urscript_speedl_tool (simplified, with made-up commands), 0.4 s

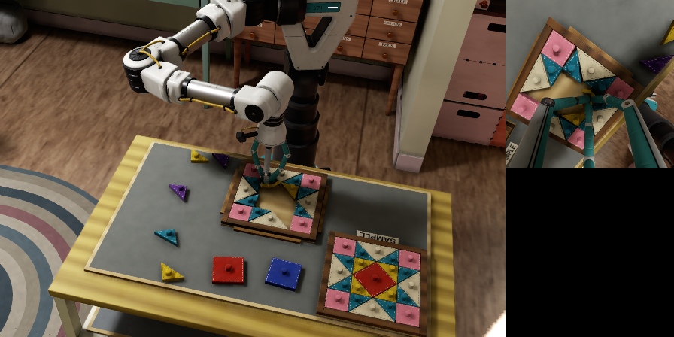R 92 1115 1132, 1 100 0, 13 0 99, 4, tips 0 -7 199, 5 6 200, -10 3 200. Base. Camera 1992, 3 69 72, 100 -5 0

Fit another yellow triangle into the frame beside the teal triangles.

speedl(in_tool([0.004, 0.005, 0.028, 0.00, 0.00, -0.06]), a=5)
rq_move(240)
set_thumb([0.000, 0.000, 0.000])
set_index([0.000, 0.000, 0.000])
set_middle([0.000, 0.000, 0.000])
set_base([0.000, 0.000, 0.000])
